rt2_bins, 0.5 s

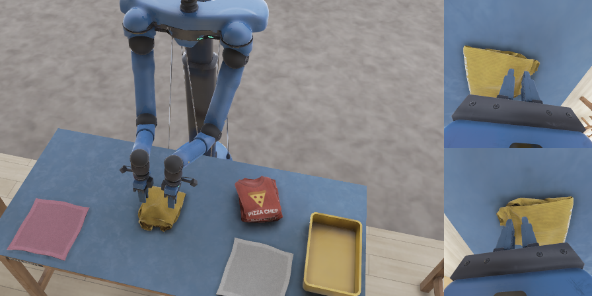R 632 -73 103, 21 2 -98, -98 -1 -21, 19. L 632 56 102, 21 -4 -98, 98 -1 21, 19. Base. Camera 1587 454 1691, -63 -12 -77, -21 98 1

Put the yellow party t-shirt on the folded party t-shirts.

0 76 129 120 128 128 128 204 77 128 120 129 127 128 204 128 128 128
